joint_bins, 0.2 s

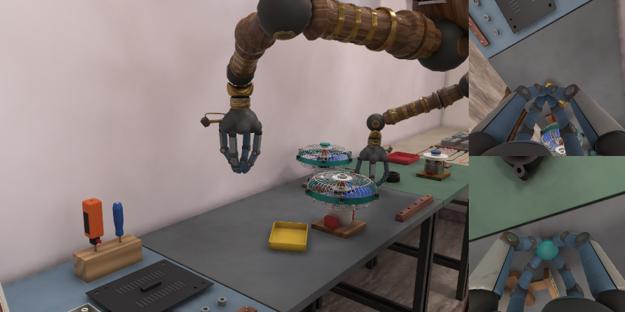R joints 74 72 -115 90 69 -66 -93, 589 -521 33, 0 0 -100, -46 89 -1, 39, tips 0 -28 178, 30 0 178, 0 30 179, -29 0 178. L joints 72 100 -107 115 92 -70 -119, 577 422 297, -1 0 -100, 95 32 -1, 7, tips 0 12 180, 10 0 179, 0 -14 181, -11 0 179. Torso joints 478. Base. Camera -298 1415 653, 65 -72 -24, -74 -67 0

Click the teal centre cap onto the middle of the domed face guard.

131 139 133 142 136 121 132 32 128 128 128 128 128 128 128 128 128 128 128 128 128 128 128 128 128 128 128 0 128 128 128 128 128 128 128 128 128 128 128 128 127 128 128 128
